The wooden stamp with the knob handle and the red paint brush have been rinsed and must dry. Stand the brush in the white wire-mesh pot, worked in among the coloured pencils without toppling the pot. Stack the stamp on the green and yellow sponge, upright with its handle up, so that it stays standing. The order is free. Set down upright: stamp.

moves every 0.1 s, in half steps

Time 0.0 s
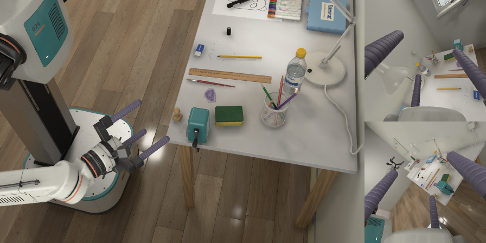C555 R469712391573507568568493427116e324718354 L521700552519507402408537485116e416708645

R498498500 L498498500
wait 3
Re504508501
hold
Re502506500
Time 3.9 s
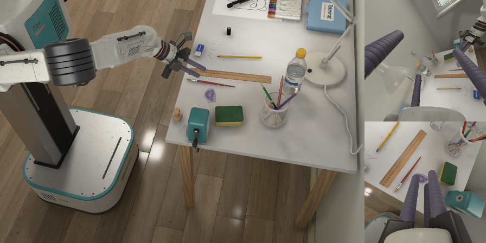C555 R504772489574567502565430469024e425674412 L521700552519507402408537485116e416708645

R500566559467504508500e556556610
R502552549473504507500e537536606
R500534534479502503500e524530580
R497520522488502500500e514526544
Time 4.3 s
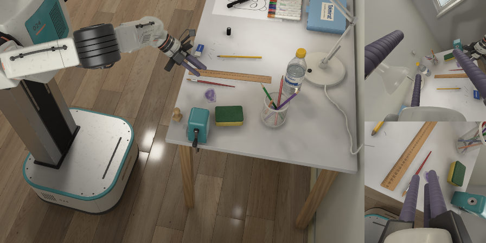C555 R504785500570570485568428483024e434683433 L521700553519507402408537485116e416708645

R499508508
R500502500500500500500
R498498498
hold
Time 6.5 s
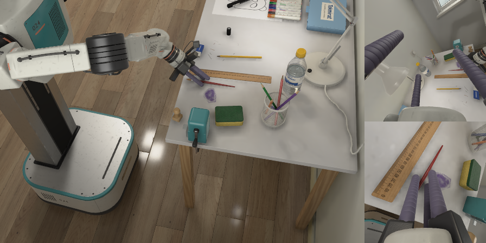C555 R508800500570569484568428484024e438695438 L521700552519507402408538485116e416708645

hold
hold
R498506498500500500476
hold
hold
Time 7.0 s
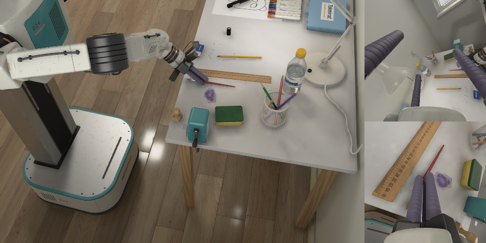C555 R508801501570569484568428484010e438695438 L521700552519507402408537485116e416708645

hold
hold
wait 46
R501498496
R501494496
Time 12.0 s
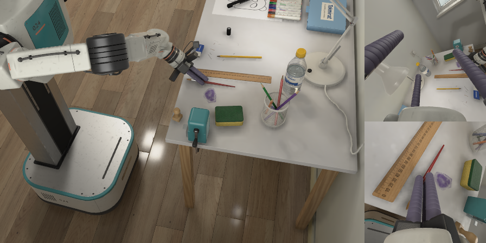C555 R508801500570570484568428484009e438695438 L521700552519507402408537485116e416708645

R501488496
R503480496
R509468495
R515460494
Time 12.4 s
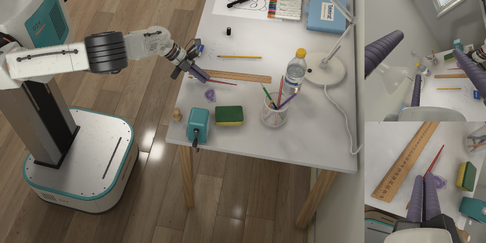C555 R510796500570570484568428484009e437692437 L521700552519507402408537485116e416708645

R519456494
R521456495
R515466496
R506478497
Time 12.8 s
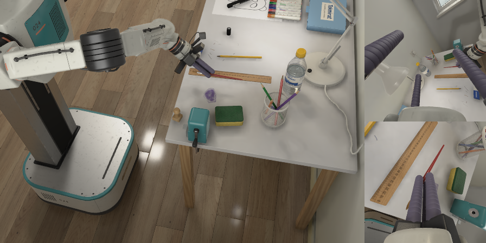C555 R514788499570570484568428484009e436688435 L521700552519507402408537485116e416708645

R500490498
R498496498
hold
hold
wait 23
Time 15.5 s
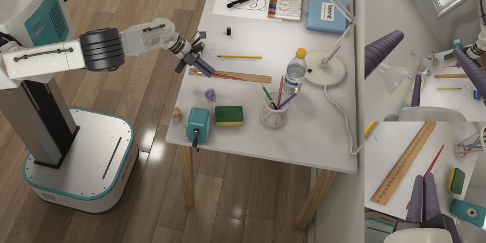C555 R514787499570570484568428484009e436688434 L521700552519507402408537485116e416708645

R504490501504504499500
R510480499510510497500
R520464501519516496500
R532448502529522494500
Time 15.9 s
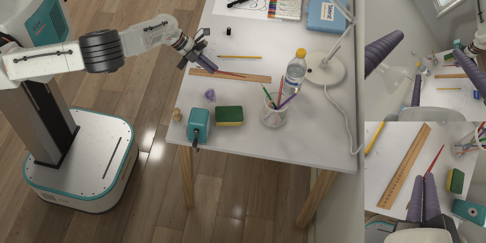C555 R518782499570570484564429470009e436688433 L521700552519507402408537485116e416708645

R544434502539532493500
R550424503545538492500
R556416503547540492500
R556416503547540492500
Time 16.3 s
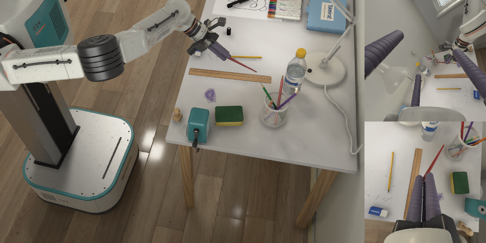C555 R530765500570571488546444431009e435689428 L521700552519507402408537485116e416708645

R553420499547540492500
R551422495549542492500
R550428488549542494500
R549436482547540494500
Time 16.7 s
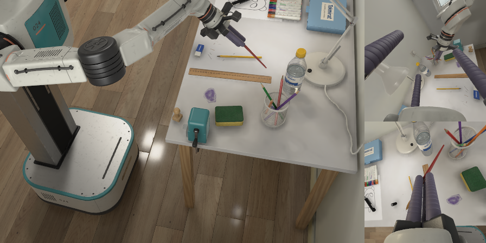C555 R542749499569572492517474405009e436691427 L521700552519507402408537485116e416708645

R546442476547540494500
R542446471547540494500
R539454465549542496500
R538460459549542496500
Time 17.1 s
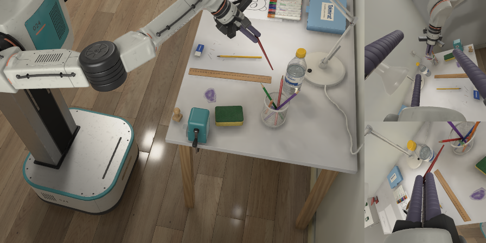C555 R552738492569572497485510402009e436694426 L521700552519507402408537485116e416708645

R537464452547540496500
R535470448547540498500
R532474444548542500500
R530478441548542500500
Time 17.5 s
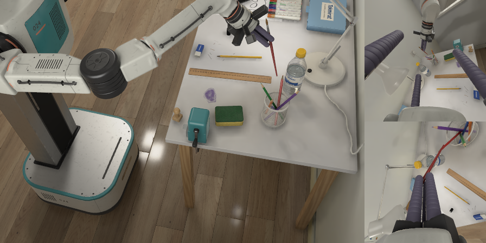C555 R560732480569572501455544422009e436698423 L521700552519507402408537485116e416708645

R530478439548542500500
R528480437548540500500
R528482437546540500500
R528482439546540502500
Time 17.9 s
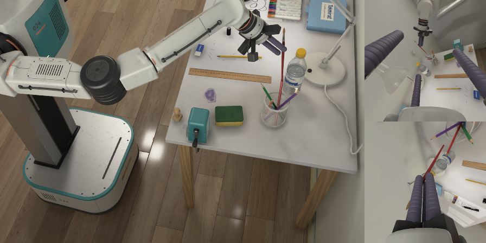C555 R567729467569572506436565460009e436702420 L521700552519507402408537485116e416708645

R523484449540534501500
R518486458530528502500
R512488471520520501500
R504492484514512500500
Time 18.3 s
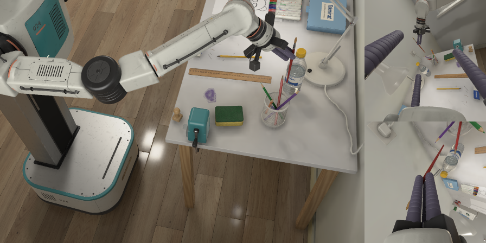C555 R571726459570571508430570488009e436703421 L521700552519507402408537485116e416708645

R499496492
hold
hold
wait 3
R494496499
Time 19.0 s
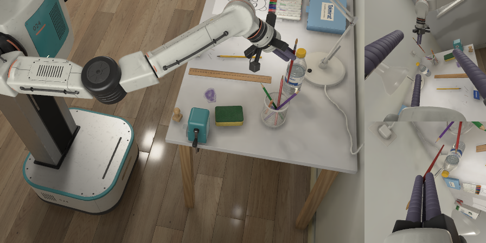C555 R572726458570571508430570490009e436703421 L521700552519507402408537485116e416708645

hold
hold
hold
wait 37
R496506497
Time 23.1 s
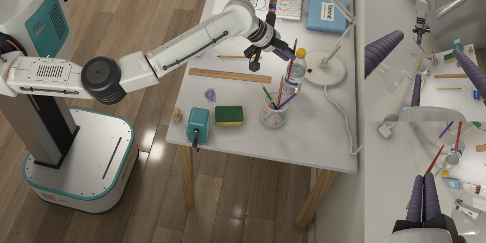C555 R571726458570571508430570490009e436703420 L521700552519507402408537485116e416708645

R496518499
R498538500
R498556498
R500570498
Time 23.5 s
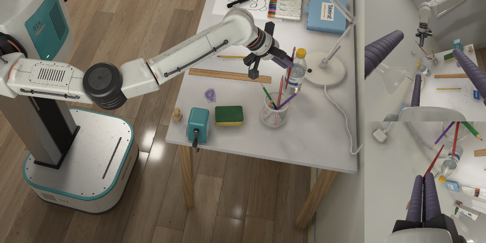C555 R572737458570571508429570490009e436707419 L521700552519507402408537485116e416708645

R500576498
R498572498
R496566497
R496562499e501542510
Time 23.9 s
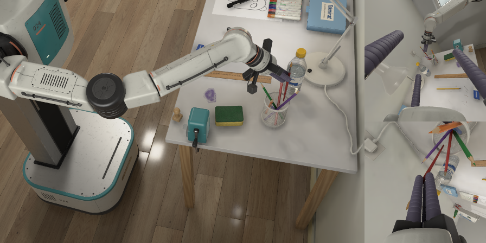C555 R572751458570571508430570490009e436716418 L521700552519507402408537485116e416708645

R498558500
R498556500
R498552498
R496548497
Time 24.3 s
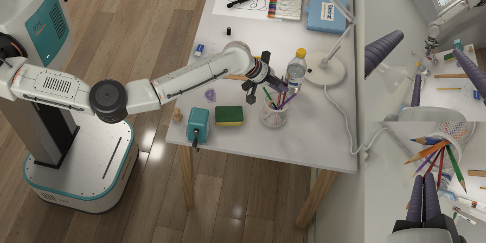C555 R573766458570571508430570490009e435724419 L521700552519507402408537485116e416708645

R496538497
R496528499
R498516500
R496506499
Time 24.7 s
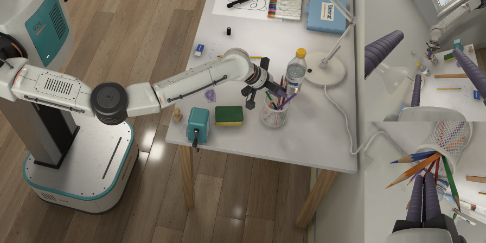C555 R573772458570571508430570490009e435727420 L521700552519507402408537485116e416708645

R496500499
R496498497
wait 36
R496496499500500500517
hold
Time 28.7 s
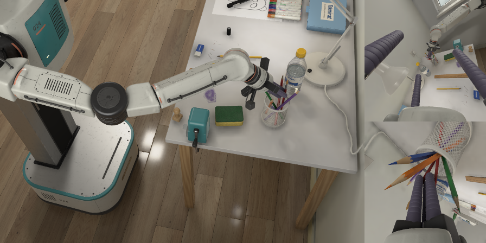C555 R573772458570571508429570490009e435727420 L521700552519507402408537485116e416708645

hold
hold
hold
hold
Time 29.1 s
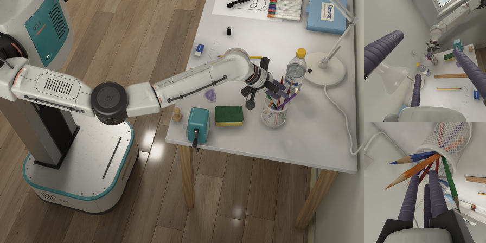C555 R573772458570571508429570490026e435727420 L521700552519507402408537485116e416708645

R494494497
R490486497
R482474496
R472458496
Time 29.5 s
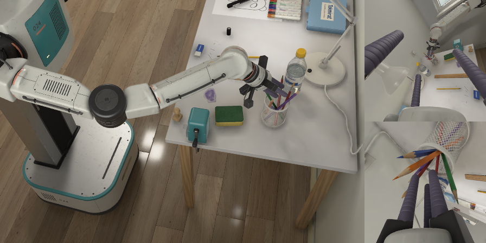C555 R571769458570571508429570490026e434726417 L521700552518507402408537485116e416708645

R464440495
R456424494
R448418495500500500526
R436420494498498500500
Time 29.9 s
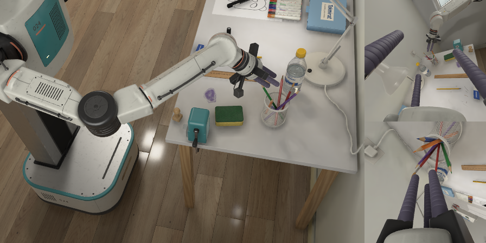C555 R562754457570571508430571490026e431720405 L521700552518507402408537485116e416708645

R422438494494496501500
R412474496490494501500
R405502500488492498500e465502443
R399516499486492498500e459510442
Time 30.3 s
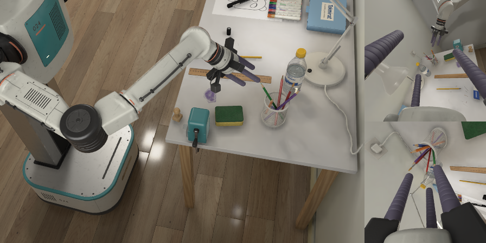C555 R541748457571570505432570481052e423716391 L521700552518507402408537485116e416708645

R395522498486492498500
R393522500486492498500
R391522500484492500500 L496498499
R393522498484490500500
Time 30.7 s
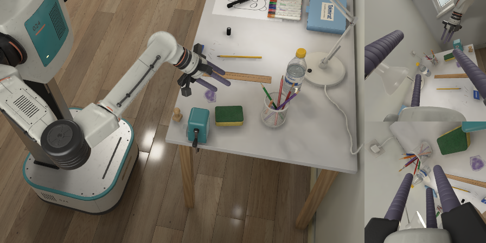C555 R521752457572569502434569470052e413716379 L521700552518507402408537485116e416708645

R393526498482490500500
R393528500482490500500
R395530500480490499500
R395536500478488499500
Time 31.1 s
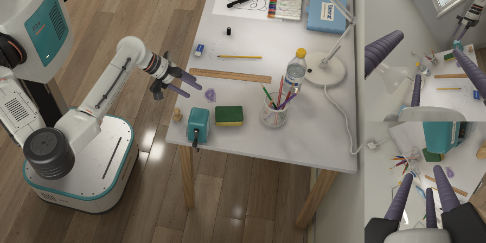C555 R495759457573568498439564454052e405713371 L521700552518507402408537485116e416708645

R399542503476486499500
R408554506468482498500
R423564506464480499500
R442566509464480501500
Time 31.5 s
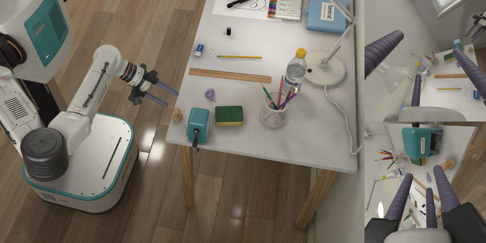C555 R476771458575566492448551432052e403712370 L521700552518507402408537485116e416708645

R462560509467480502500
R477544507476486501500
R484526502486492500500
R490510499494496501500
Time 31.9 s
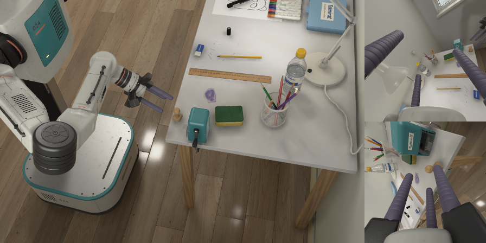C555 R472780460576564489455539420052e408711374 L521700552518507402408537485116e416708645

hold
hold
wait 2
R498500500
R500500500
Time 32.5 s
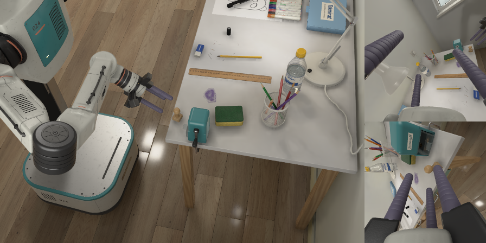C555 R472780459576565489455538419052e408711374 L521700552519507402408537485116e416708645

R500500500
hold
hold
R504506499
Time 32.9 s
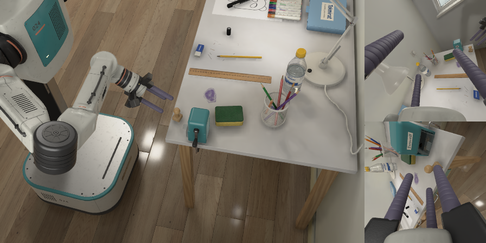C555 R472781460576565489455539419052e408711374 L521700552519507402408537485116e416708645

R513516496
R523532493
R533542492
R535542495
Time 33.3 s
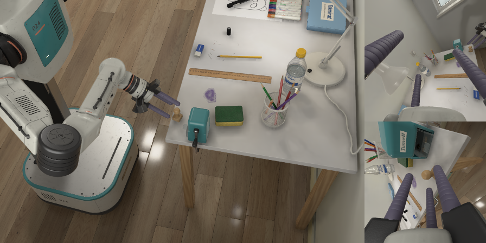C555 R479789458575565488454538420052e409716375 L521700552519507402408537485116e416708645

R529534494
R521524495
R514516498
R506506499
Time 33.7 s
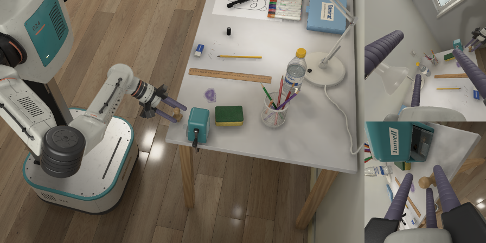C555 R483794458575565488455538419052e410720376 L521700552519507402408537485116e416708645

R500500498
hold
hold
R498498500498500500460
R498498500498500500460
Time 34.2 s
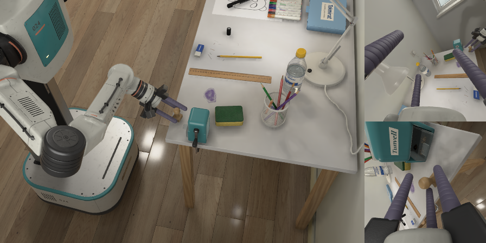C555 R484794458575565488455538419052e410720376 L521700552519507402408537485116e416708645

R498498498500500498460
R498498498500500498460
R496500499500500500476
hold
hold
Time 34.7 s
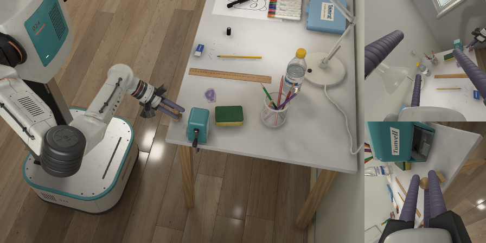C555 R484794458576564488455538419024e410720376 L521700552519507402408537485116e416708645

R498490498
R498478500
R501456504500502500500
R507438511500504502500
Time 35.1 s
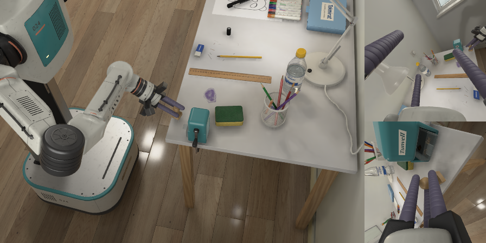C555 R484791458576564488455538419024e410717376 L521700552518507402408537485116e416708645

R518434535499510504500
R533438557499516504500
R545442568497522506500
R552446565497524506500
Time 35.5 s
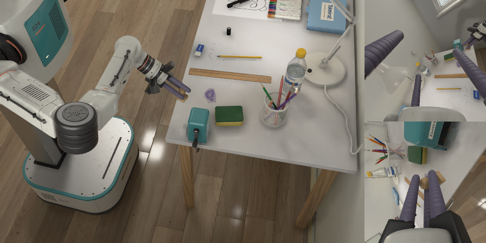C555 R491775469572566479444536425024e423708390 L521700552519507402408537485116e416708645

R563460541499528504500
R577476510500534500500
R584498477500536498500
R581518450501532496500
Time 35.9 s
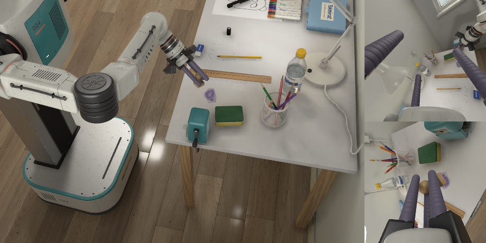C555 R508770473563568461427534441023e432705408 L521700552518507402408537485116e416708645

R577530435501530496500
R572532431501526494500
R561530437501522494500
R547524448499518494500
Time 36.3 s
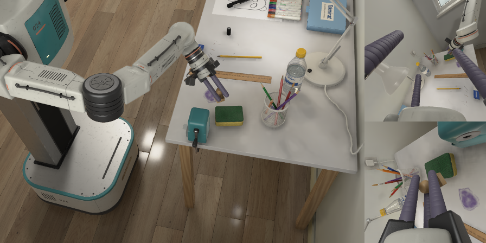C555 R523776461555567450418536456023e434712413 L521700552519507402408537485116e416708645

R533516462499512494500
R519510476499508496500
R506504487
hold
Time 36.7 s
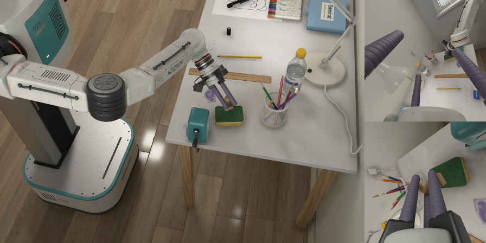C555 R530780454553565445415538464023e435714415 L521700552519507402408537485116e416708645

R499498496
hold
hold
hold
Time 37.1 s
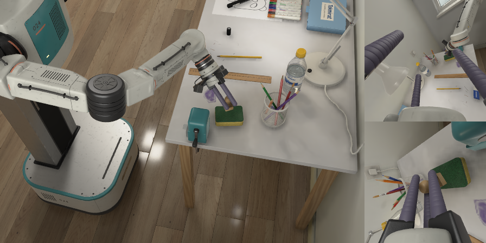C555 R530780454553564445415538463023e435714415 L521700552518507402408537485116e416708645

R498504498504500501500
R501514496508500503500
R503524494509502505500
R503530494511502506500
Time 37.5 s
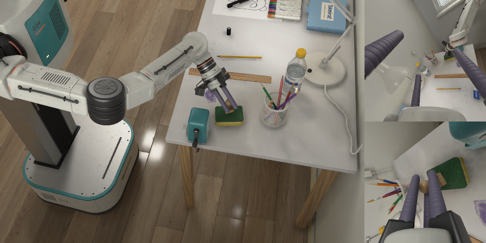C555 R530784453550569448413537467023e435717414 L521700552519507402408537485116e416708645

R503526496
R500516498
R496508499500500500500
R496502499
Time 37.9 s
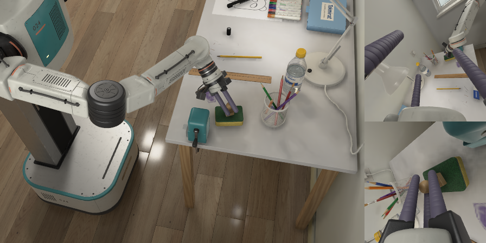C555 R531788453549570449413537467023e434720414 L521700552519507402408537485116e416708645

hold
hold
R498500500502500500510
R498500500502500500507
hold
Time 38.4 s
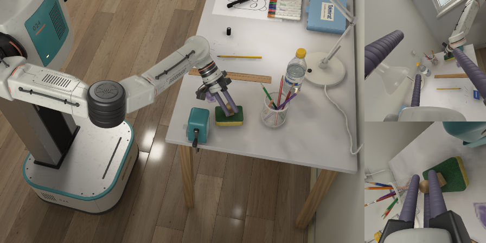C555 R531788453549571449413537468030e434720414 L521700552518507402408537485116e416708645

hold
R496496499
R494490503
R489482509500500500524
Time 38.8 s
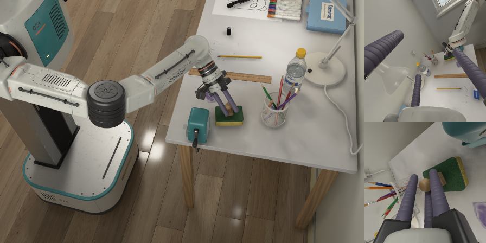C555 R530787453549571450413537468031e434720414 L521700552519507402408537485116e416708645

R482470514
R477458519
R473446525
R470434528
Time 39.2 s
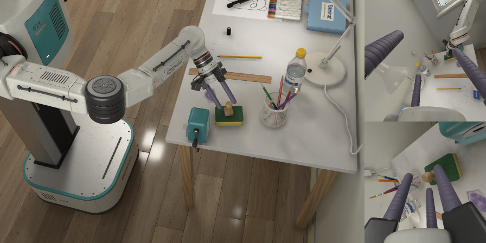C555 R526779458549571450413537467055e435714414 L521700552518507402408537485116e416708645

R468426530
R468430528
R475442523
R482456516
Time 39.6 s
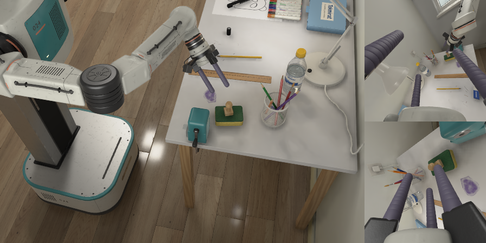C555 R521766463549571450413537467055e434703415 L521700552518507402408537485116e416708645

R487470508
R494484503
R496494501
hold
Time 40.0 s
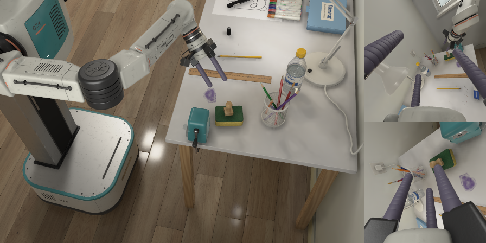C555 R519760466549571449413537468055e434701416 L521700552518507402408537485116e416708645

hold
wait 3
R497498496
hold
hold
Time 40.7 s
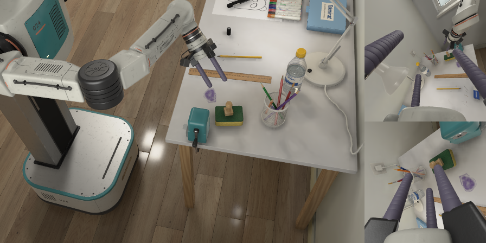C555 R519760465549571449413537468055e434701415 L521700552518507402408537485116e416708645

hold
hold
hold
hold
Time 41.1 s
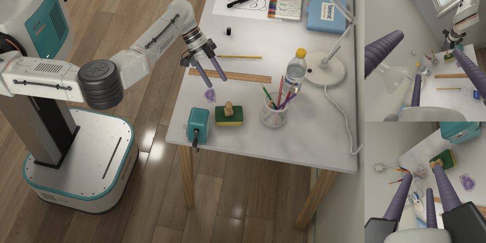C555 R519760465549571449413537468055e434701415 L521700552519507402408537485116e416708645

hold
hold
hold
hold
